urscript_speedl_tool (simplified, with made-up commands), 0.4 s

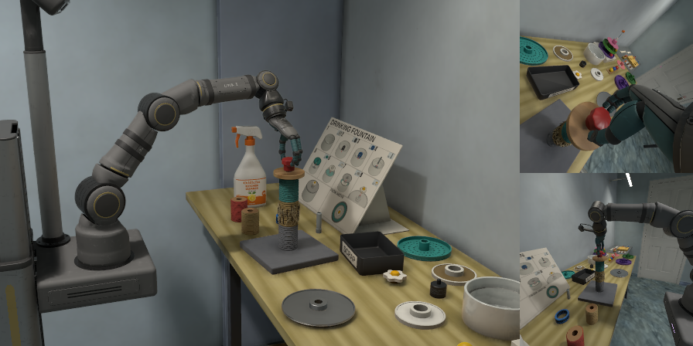R 79 444 1632, 0 100 0, 52 0 -86, 47, tips 13 9 105, 17 69 105, 3 69 106. Base. Camera 722, 0 28 96, 100 0 0

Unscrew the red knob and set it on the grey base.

speedl(in_tool([-0.002, 0.002, 0.003, 0.00, 0.00, -0.01]), a=5)
rq_move(132)
set_thumb([-0.001, 0.014, 0.000])
set_index([0.000, -0.014, 0.000])
set_middle([0.000, -0.015, 0.000])
set_base([0.000, 0.000, 0.000])
